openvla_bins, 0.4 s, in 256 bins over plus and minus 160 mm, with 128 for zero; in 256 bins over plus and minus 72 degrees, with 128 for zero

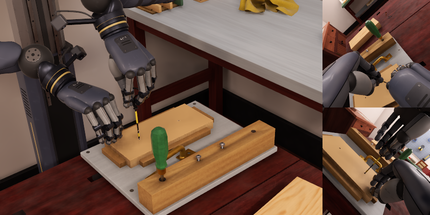R -101 56 1057, 38 88 28, 75 -12 -65, 0, tips 15 40 124, 21 56 125, 4 56 125, -12 57 121, -28 58 110. L -63 -11 1020, 5 86 51, -60 -38 70, 0, tips 12 -46 121, 21 -44 123, 3 -47 124, -13 -47 122, -27 -49 109. Base. Camera 617, -6 -86 -51

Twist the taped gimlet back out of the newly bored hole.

128 128 128 128 128 128 34 128 128 128 128 128 128 128 128 128 128 128 128 128 128 128 127 128 125 126 101 111 1 122 155 145 131 112 137 126 118 132 128 127 128 128 127 128 128 128 128
